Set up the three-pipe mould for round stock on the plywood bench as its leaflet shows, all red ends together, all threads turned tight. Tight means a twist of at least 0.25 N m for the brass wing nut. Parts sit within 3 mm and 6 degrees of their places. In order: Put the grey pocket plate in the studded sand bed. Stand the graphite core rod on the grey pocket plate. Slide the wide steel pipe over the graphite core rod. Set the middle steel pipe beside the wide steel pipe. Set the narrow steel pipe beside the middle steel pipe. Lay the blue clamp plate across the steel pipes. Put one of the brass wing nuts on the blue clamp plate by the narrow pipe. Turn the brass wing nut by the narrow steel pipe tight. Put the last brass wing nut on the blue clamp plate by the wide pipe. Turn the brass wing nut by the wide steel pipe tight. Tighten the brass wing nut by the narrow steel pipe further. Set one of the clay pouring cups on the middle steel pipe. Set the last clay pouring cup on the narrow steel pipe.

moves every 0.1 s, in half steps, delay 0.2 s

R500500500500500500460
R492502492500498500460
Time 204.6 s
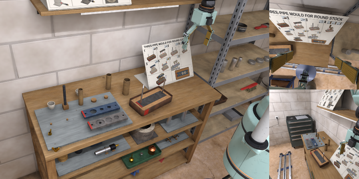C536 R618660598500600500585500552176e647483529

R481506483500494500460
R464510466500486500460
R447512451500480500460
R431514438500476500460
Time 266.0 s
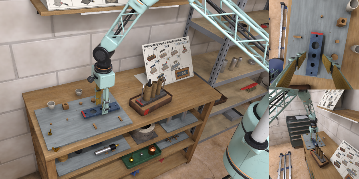C536 R481722504500600500450500586076e544539486

R500504500
hold
R500498500500500500460
R500498500500500500460
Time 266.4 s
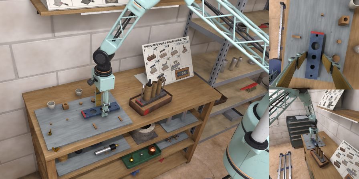C536 R481724504499600500450500586076e544540486

R500500500500500500460
hold
R500500500500500500460
R500500500500500500490
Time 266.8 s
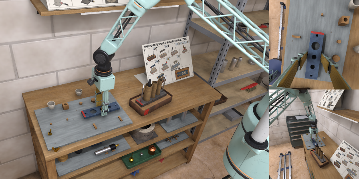C536 R481724504499600500450500586057e544540486

R500500500500500500490
R500500500500500500490
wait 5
R500486502
R504468506
R519446519500498500500
R536434536
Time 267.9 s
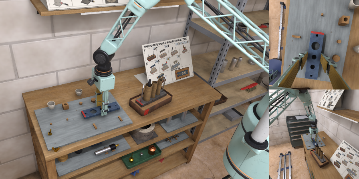C536 R481723504499600500450500586057e545539486

R553428551500496500500
R561430561500494498500
R566434565500494498500
R566438565
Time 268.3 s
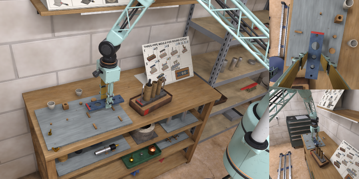C536 R490711512498600500447499585057e555526492

R566438565500496496500
R565438563500494496500
R564440565500494498500
R567438562502496498500
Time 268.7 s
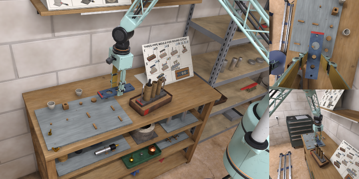C536 R504698526498600500444499583057e567515500

R569436560502496498500
R571436556502494496500
R575436548500494498500
R580438536500494498500
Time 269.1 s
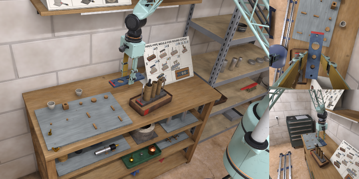C536 R518687539498600500441499580057e581505505

R587440513
R590444491502496496500
R591448471502496496500
R588456461500496496500
